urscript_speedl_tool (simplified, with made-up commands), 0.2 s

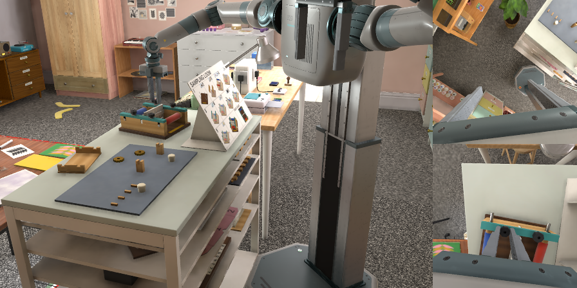R -301 588 2000, 0 100 0, 90 0 -44, 26. L 228 203 991, -1 100 0, -44 0 90, 128. Base. Camera 698, -1 38 92, 100 2 0

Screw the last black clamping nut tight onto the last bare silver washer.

right: speedl(in_tool([-0.004, 0.002, 0.000, -0.02, -0.03, 0.42]), a=5)
right: rq_move(254)
left: speedl(in_tool([0.000, 0.000, 0.000, 0.00, 0.00, 0.00]), a=5)
left: rq_move(0)
set_base([0.000, 0.000, 0.00])
